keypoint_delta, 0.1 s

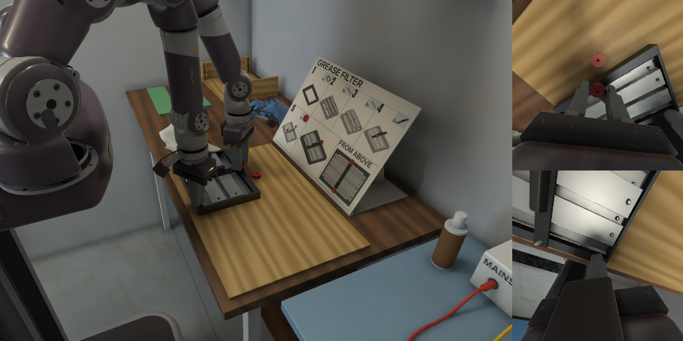R -140 568 708, 0 100 0, 85 0 -53, 0. L -43 555 860, 0 100 0, -35 0 -94, 33. Base. Camera 613, 0 56 83, 100 0 0

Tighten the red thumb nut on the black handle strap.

R500502500500499500500499500 L500500501495500524507500475 B500500500
